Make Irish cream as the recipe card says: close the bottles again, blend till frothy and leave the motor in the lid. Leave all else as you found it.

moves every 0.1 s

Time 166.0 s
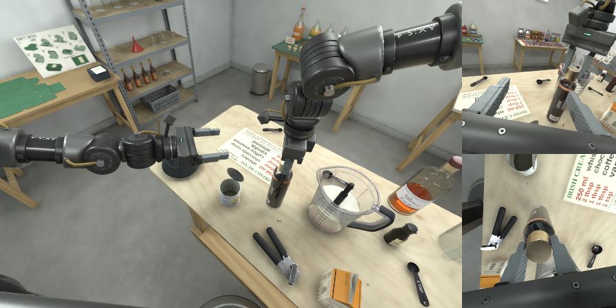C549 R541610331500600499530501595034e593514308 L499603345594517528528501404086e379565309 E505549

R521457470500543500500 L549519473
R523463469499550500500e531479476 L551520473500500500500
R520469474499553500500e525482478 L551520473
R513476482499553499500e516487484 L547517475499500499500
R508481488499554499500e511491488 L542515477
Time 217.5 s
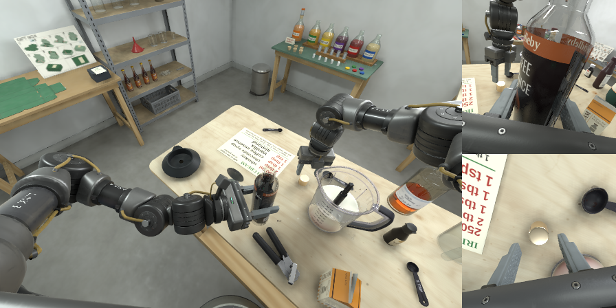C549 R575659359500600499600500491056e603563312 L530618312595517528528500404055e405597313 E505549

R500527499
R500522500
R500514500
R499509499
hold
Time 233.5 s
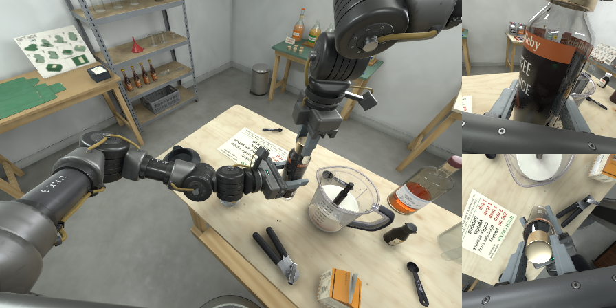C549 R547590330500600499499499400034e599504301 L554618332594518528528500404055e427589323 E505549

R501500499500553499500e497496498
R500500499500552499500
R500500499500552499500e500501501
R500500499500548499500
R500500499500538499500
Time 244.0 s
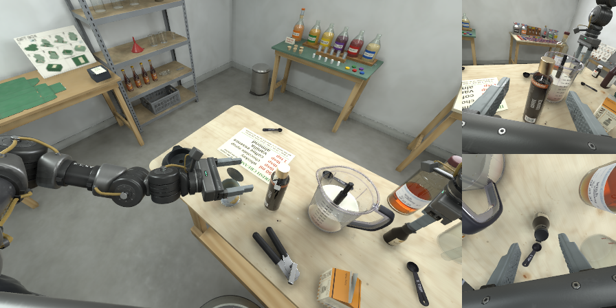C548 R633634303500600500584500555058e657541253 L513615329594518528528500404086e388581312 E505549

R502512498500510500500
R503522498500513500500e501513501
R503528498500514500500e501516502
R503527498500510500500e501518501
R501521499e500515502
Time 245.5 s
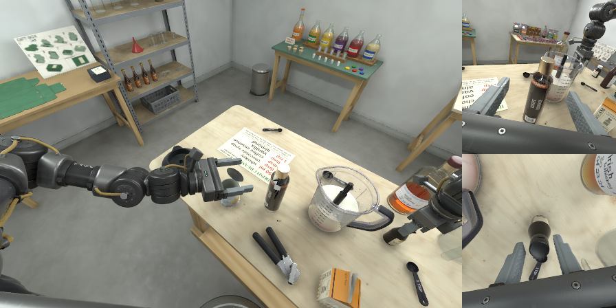C548 R635650302500600500593501537042e658551254 L513615329594518528528500404086e388581312 E505549

R500500500500500500492
hold
R500500500500500500492
hold
R500499500500500500492
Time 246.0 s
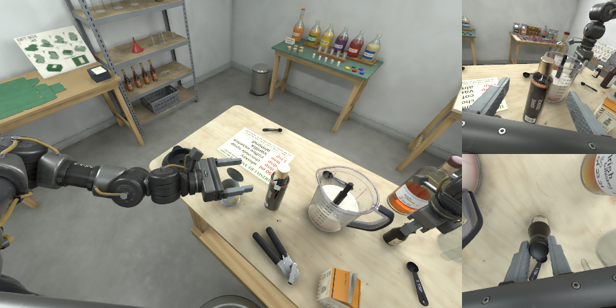C548 R635650302499600500593501537027e658551254 L513615329594518528528500404086e388581312 E505549

hold
R500500500500500500492
hold
hold
R499494499 L500497507502499499500
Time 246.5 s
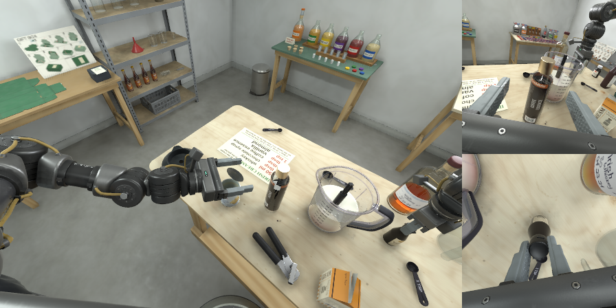C548 R635650302499600499593501537026e658551254 L513615329594518528528500404086e388581312 E505549

R500487499 L499493516504497499492
R500476500500502500500 L498487530507493498500
R499465501500504500500 L497482543509489497500
R496452500499511500500 L495479552511487496493e507500505
R494444499498518500500e499475496 L494478555511486496500
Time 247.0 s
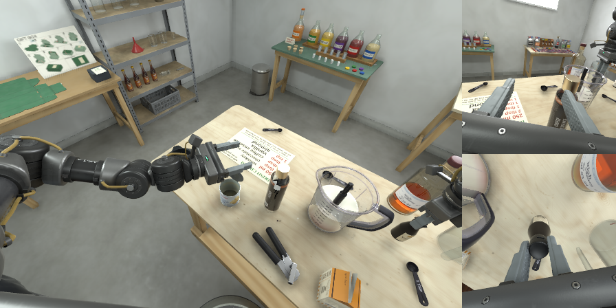C548 R634636302499600500595501531026e658546251 L512608345590510542541510409071e390581313 E505549

R490440500497524500500e498468499 L494477553510487497496
R485438501497528501500e493460504 L496477548508488497500
R479440503497531501500e490457507 L497481536507490498500
R474442506497534501500e487455509 L499488521505493498500
R468446510497537502500e482452512 L499493510
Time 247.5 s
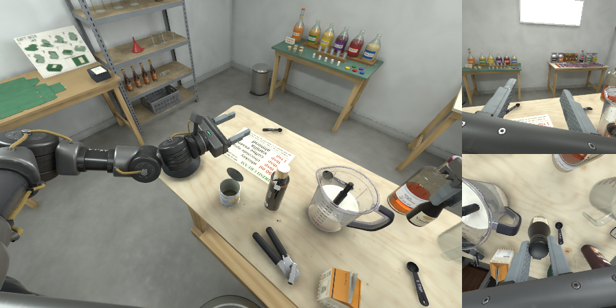C548 R626605303497600497598503482026e655527252 L511598366581499558557520420067e394581316 E505549

R464451515497539503500e479455515
R459457521498540503500e476460520
R455463527498539503500e473464523
R453471532499538503500e472471527
R451477536499536503500e472479531
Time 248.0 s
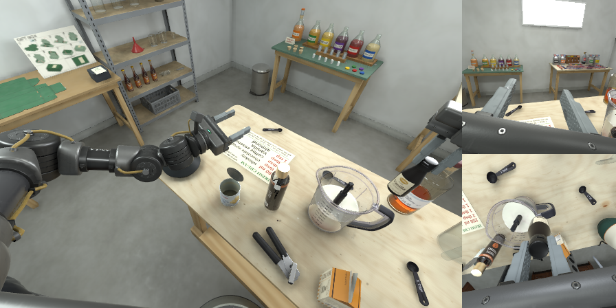C548 R606585314490599498565505424026e643507263 L511598367581498559558520421067e395581316 E505549

R451484538500534503500e472486534
R451490539500532503500e470491535
R451495541501530503500e469496537
R450499541501527502500e466498538
R450502541501526502500e464500538
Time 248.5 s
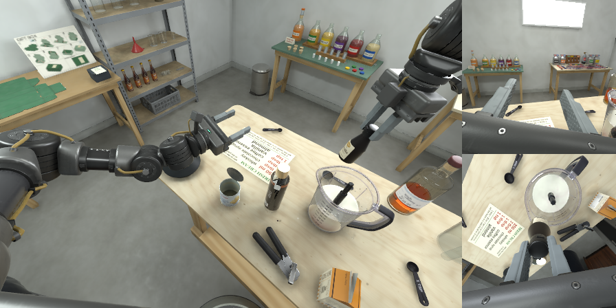C548 R580580334486599504515506401026e626503281 L511598367581498559558520421067e395581316 E505549

R451504540502524502500e461502536
R451505540502522502500
R451507538502521501500
R449508537502520501500
R448508535502519501500
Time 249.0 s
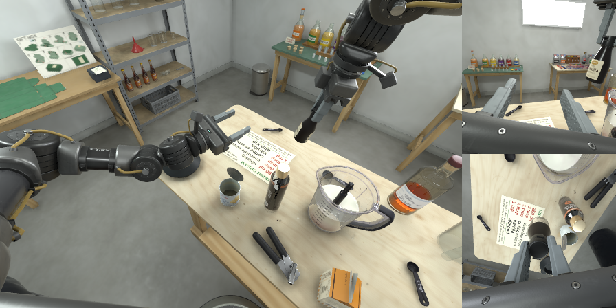C548 R555583354487599511477508403026e605505299 L511598367581498559558520421067e395581316 E505549

R446507533502518501500
R445504530502517501500e442507523
R447499527501515501500e441504516
R451494523501512500500
R464492517501508500500
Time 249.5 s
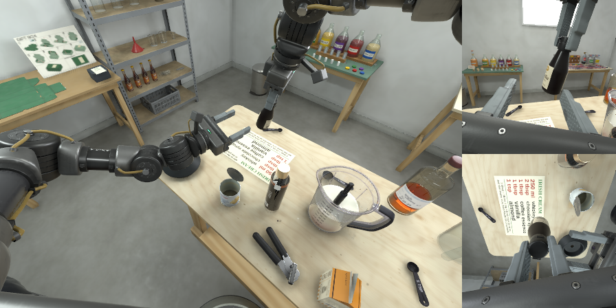C549 R528584368489598516451508413026e575508309 L511598367581498559558520421067e395581316 E505549

R478492511502505500500
R491495506
hold
hold
hold
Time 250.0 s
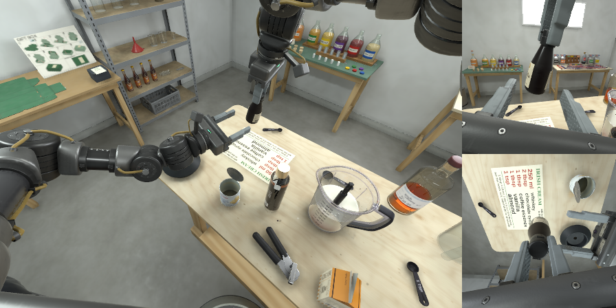C548 R522582372490598518447510416026e567509310 L511598367581498559558520421067e395581316 E505549

hold
L503500502
L509499506
L518498511
L524498516
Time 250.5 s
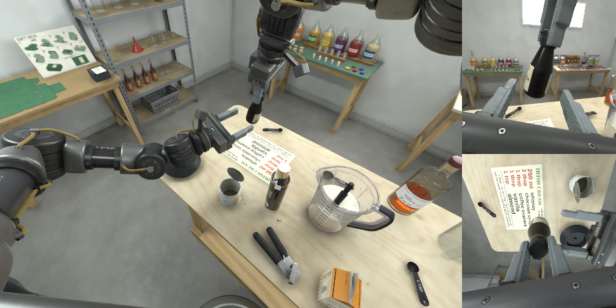C548 R522582372490598518447510416026e568509310 L514598369581498559558520421067e399581318 E505549

L526499517
L524499516
L519499513
L515498511
L510499508
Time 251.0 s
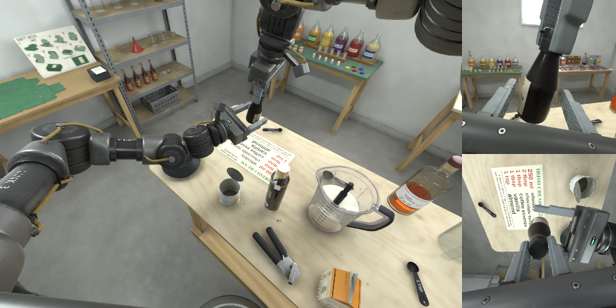C549 R522582372490598518447510416026e568509310 L525597377581498559558519421067e410581322 E505549

L507500505
hold
hold
hold
L500499500500500500492
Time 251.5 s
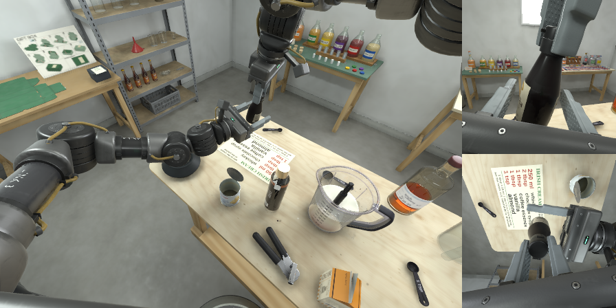C549 R522582372490598518447510416026e568509310 L527597378581498559558520421067e412581323 E505549

hold
hold
L501500499500500500492
hold
L500500499500500500492
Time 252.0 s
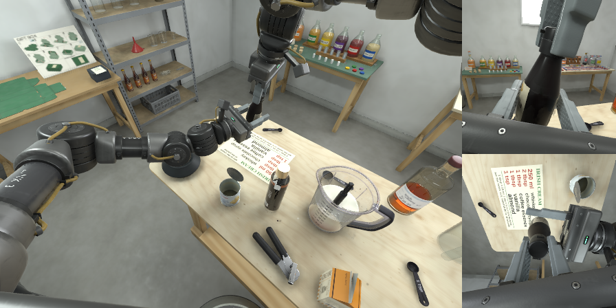C549 R522582372490598518447510416026e568509310 L527597378581498559558520421051e412581323 E505549

hold
L500500499500500500492
hold
L500500499500500500492
hold
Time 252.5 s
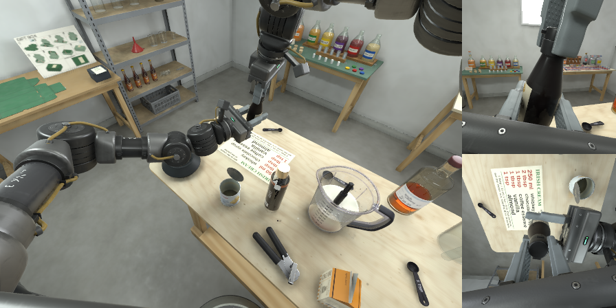C548 R522582371490598517447509416026e567509310 L527597379581498559558520421040e412581323 E505549

L500500499500500500492
hold
hold
R500499501501500500520
hold
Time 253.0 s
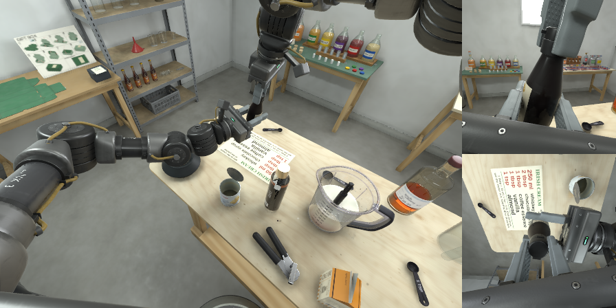C548 R522582371490598517447509416026e567509310 L527597379581498559558520421040e412581323 E505549

hold
hold
hold
hold
hold
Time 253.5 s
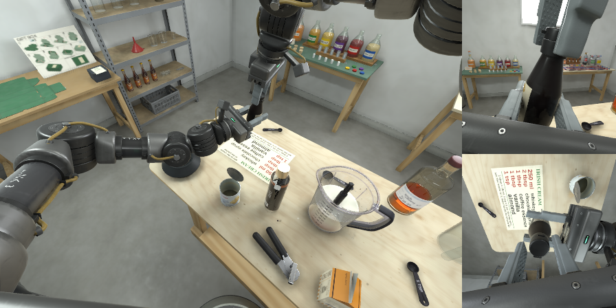C548 R522582372490598517447510416046e567509310 L527597378581498559558520421040e412581323 E505549

R500500499
R500500499500497500500
R500499500501491499500
R501498500502479496500
R501497499503466494500
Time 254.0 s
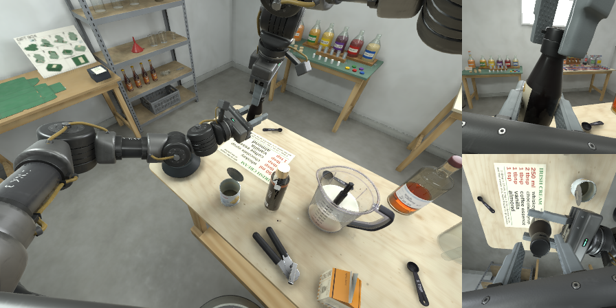C549 R522581372490598518459512409046e567508310 L527597378581498559558520421040e412581323 E505549

R501496498504456492500
R501495499505452491500e496485492
R501496499505449491500e494485492
R501496499505449491500e495486492
R501497499505449491500e495489493
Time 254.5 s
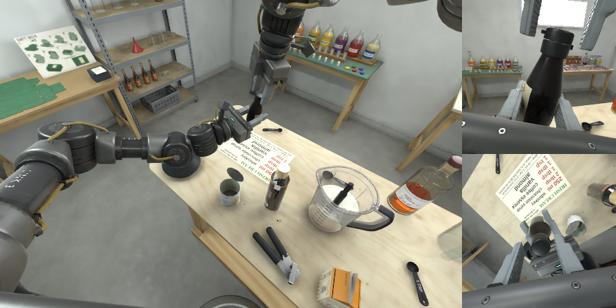C548 R523580371490598517542519411046e565502306 L527597378581498559558520421040e412582323 E505549

R501497500505449492500
R501498500504449492500e499497498
R501498500504449491500e500501500
R501499500505449491500
R501500500505449491500e500500499
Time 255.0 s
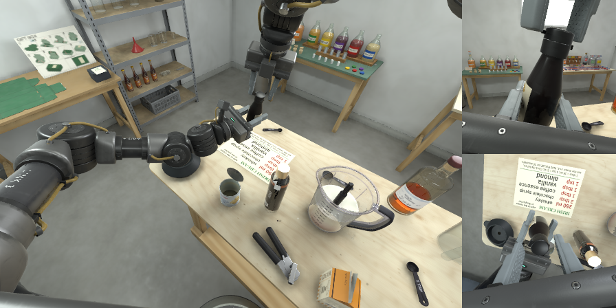C549 R523579371490598516597513480046e564499305 L527597378581498559558520421040e412582323 E505549

R500499499505450492500e502502501
R500500499504452493500e502503502
R501500500504459494500
R501500500503470495500
R500500500502483497492e499500500
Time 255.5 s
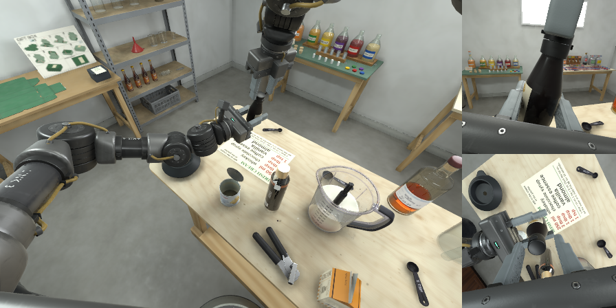C549 R523579371490598516585500553046e564499304 L527597378581498559558520421040e412581323 E505549

hold
R500500500500499500500
R501500500500500500492
hold
R501499500500500500492 L500499500
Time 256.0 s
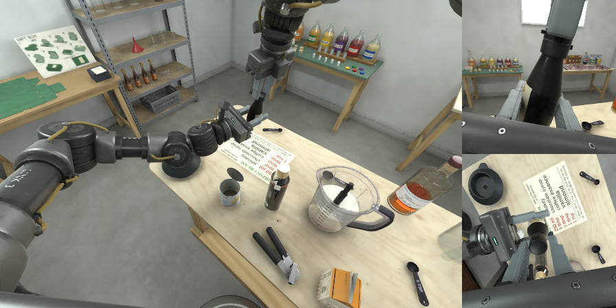C549 R523579371490598516581499558030e564500305 L527597378581499559558520421040e412581323 E505549

hold
R501500500500501500492
hold
R501500500500500500492
hold
